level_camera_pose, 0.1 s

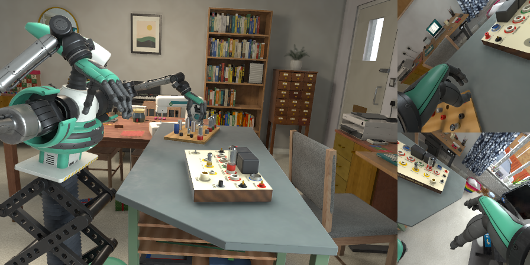R -232 144 754, 1 100 0, 99 -1 -15, 96, tips 15 -12 123, 21 106 124, 4 106 125, -13 107 122, -28 104 102. L -3 289 1445, 0 100 -2, -98 0 20, 25, tips 15 -27 124, 23 -67 125, 6 -67 125, -10 -40 66, -22 -39 60. Base. Camera 433, 1 24 97, 100 -5 0
R442536438501600500599499485096t500500500i500500500m500500500r500500500l500500500 L499572611500600498402500520025t500500500i500500500m500500500r500500500l500500500 B500500500

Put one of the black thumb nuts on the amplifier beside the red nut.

L497574625499600499401499514025i500500501
